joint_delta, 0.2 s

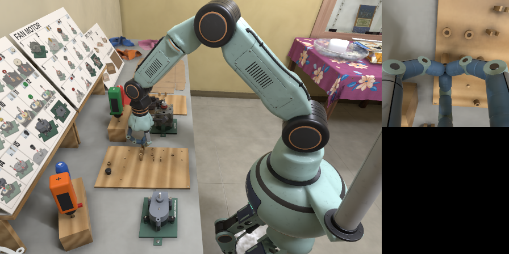R joints 22 37 97 5 39 -92, 469 -201 34, 0 0 -100, 41 91 0, 3, tips 0 -10 132, 8 4 133, -8 4 133. Torso joints 276. Base. Camera 357 527 671, -9 -80 -60, -100 5 8

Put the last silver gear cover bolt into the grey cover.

R501475500498525502497t500504498i496498497m505497496 B500500500
